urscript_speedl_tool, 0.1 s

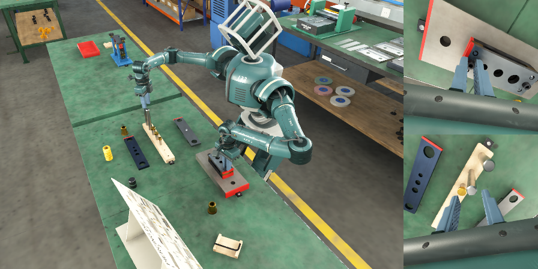R -328 876 1435, 0 100 0, 30 0 95, 36. L 75 980 1046, 0 100 0, -62 0 78, 12. Base. Camera 1067, -2 61 80, 100 4 0

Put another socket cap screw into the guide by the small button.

speedl(in_tool([0.000, 0.000, 0.000, 0.00, 0.00, 0.00]), a=5) # right
rq_move(172) # right
speedl(in_tool([0.004, 0.003, 0.003, 0.00, 0.00, 2.19]), a=5) # left
rq_move(255) # left
set_base([0.000, 0.000, 0.00])
